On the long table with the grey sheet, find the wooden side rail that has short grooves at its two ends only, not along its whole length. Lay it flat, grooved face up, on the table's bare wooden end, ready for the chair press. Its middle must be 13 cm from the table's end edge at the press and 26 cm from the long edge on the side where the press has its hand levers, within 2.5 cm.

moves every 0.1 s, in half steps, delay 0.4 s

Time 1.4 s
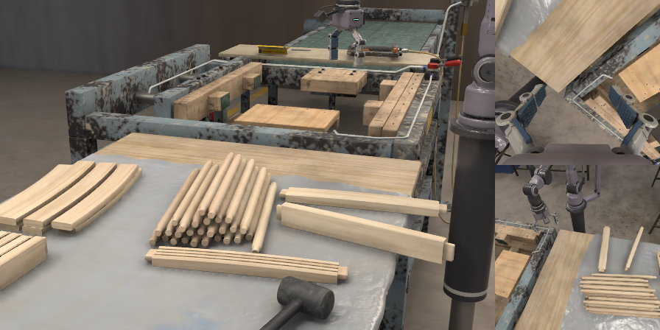C519 R567576698500600501456499590106

hold
R499504487500502500500
R499510467500508500496
R497518440499514502500
R496524416499518502493
R495526403499520502500
R496528396499522502497
R496530394499522502500
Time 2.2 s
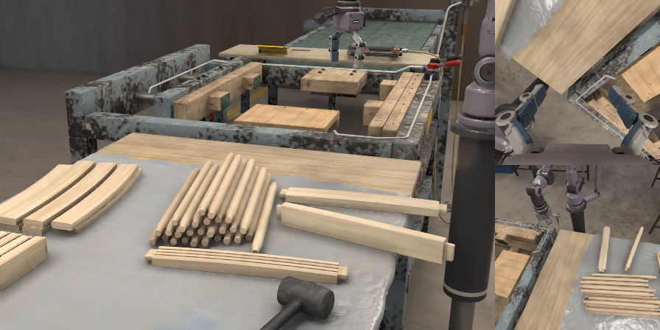C519 R566579690499600500461499592103

R496530396499522502497
R494530396499522502500
R494530396499522502497
R494530396499524502500
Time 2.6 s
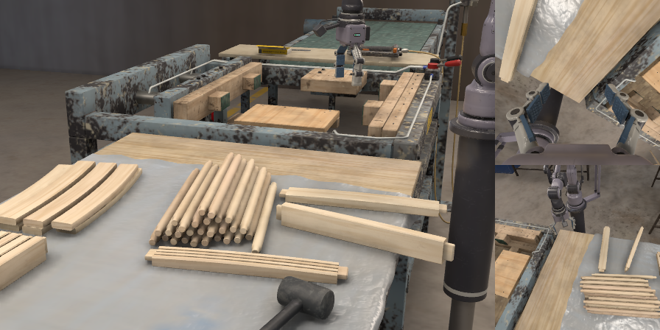C519 R565585668498600501476498597096

R494528396499524502497
R494528396498522504500
R494530396497522503497
R494530396497522501500
